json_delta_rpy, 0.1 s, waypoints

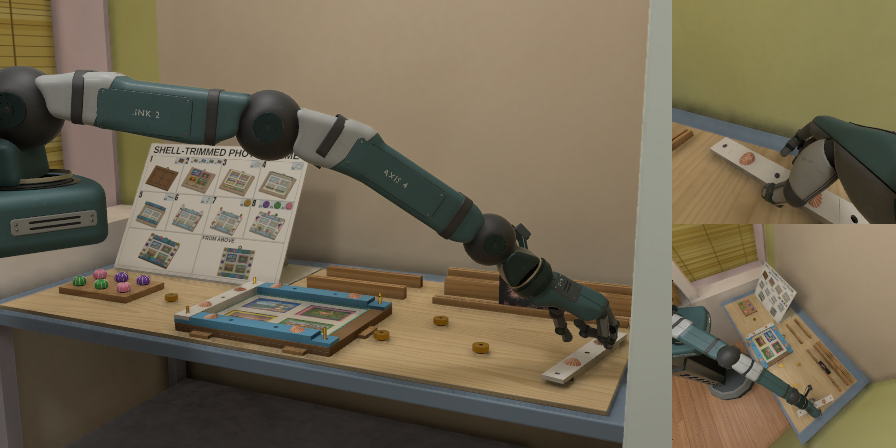R 743 -450 847, 51 17 -85, 32 -95 0, 29, tips 15 16 124, 15 77 126, 6 43 74. Base. Camera -268 -1136 1259, 60 78 -19, 79 -61 -1

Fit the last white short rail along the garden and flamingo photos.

{"arm": {"position": {"x": 0.0, "y": 0.0, "z": -22.0}, "thumb": {"thumb_x": -0.1, "thumb_y": 0.2, "thumb_z": 0.0}, "index": {"index_x": -0.3, "index_y": -0.1, "index_z": 0.0}, "middle": {"middle_x": 0.0, "middle_y": -0.1, "middle_z": 0.0}}, "base": {"forward": 0.0, "left": 0.0, "turn_left": 0.1}}
